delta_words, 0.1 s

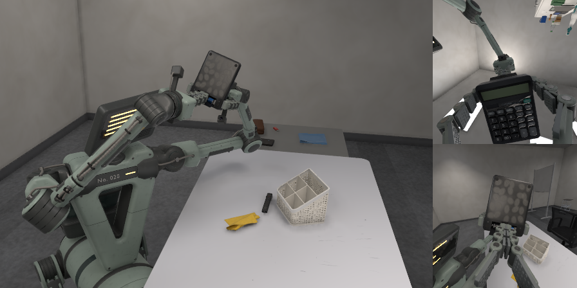R -33 329 1195, 44 12 89, 85 28 -45, 0. L -19 337 1230, -40 -21 -89, 85 28 -44, 103. Camera 789, 1 36 93, 100 -2 0

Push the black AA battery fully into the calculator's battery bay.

R right 1 away 3 tipaway 0 L right 0 close 9
